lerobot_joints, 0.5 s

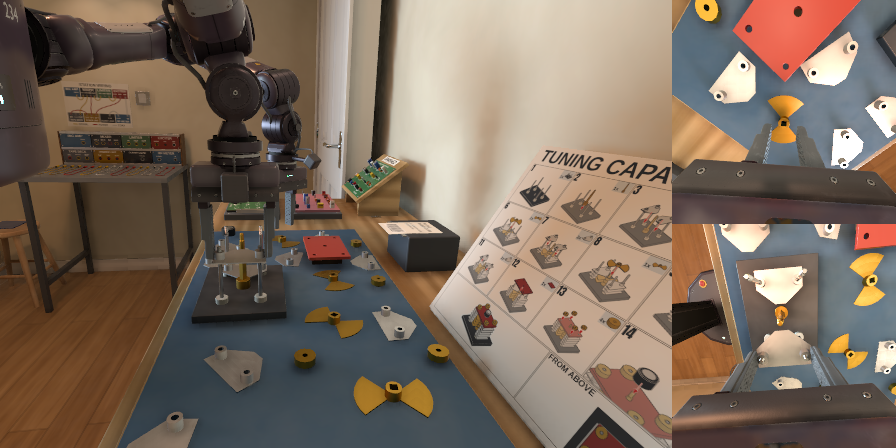R joints 114 22 -113 115 -68 14 98, 397 -52 959, 0 0 -100, 99 -11 0, 69. L joints 109 42 -124 97 -68 11 85, 503 238 910, 0 -1 -100, -85 -53 0, 32. Torso joints 730. Base. Camera 380 -562 1148, 29 91 -29, 96 -29 4
{"right_j1.pos": 114.0, "right_j2.pos": 21.6, "right_j3.pos": -113.2, "right_j4.pos": 114.9, "right_j5.pos": -68.2, "right_j6.pos": 14.0, "right_j7.pos": 97.8, "right_grip.pos": 63, "left_j1.pos": 108.9, "left_j2.pos": 42.5, "left_j3.pos": -123.6, "left_j4.pos": 97.0, "left_j5.pos": -67.6, "left_j6.pos": 11.3, "left_j7.pos": 84.6, "left_grip.pos": 29, "t1.pos": 730.5, "forward.pos": 0.0, "left.pos": 0.0, "turn_left.pos": 0.0}

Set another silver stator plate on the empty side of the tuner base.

{"right_j1.pos": 108.9, "right_j2.pos": 19.6, "right_j3.pos": -117.7, "right_j4.pos": 112.8, "right_j5.pos": -64.0, "right_j6.pos": 8.2, "right_j7.pos": 97.1, "right_grip.pos": 59, "left_j1.pos": 106.1, "left_j2.pos": 41.9, "left_j3.pos": -124.2, "left_j4.pos": 95.8, "left_j5.pos": -65.3, "left_j6.pos": 9.7, "left_j7.pos": 84.3, "left_grip.pos": 29, "t1.pos": 731.7, "forward.pos": 0.1, "left.pos": -0.1, "turn_left.pos": 0.0}
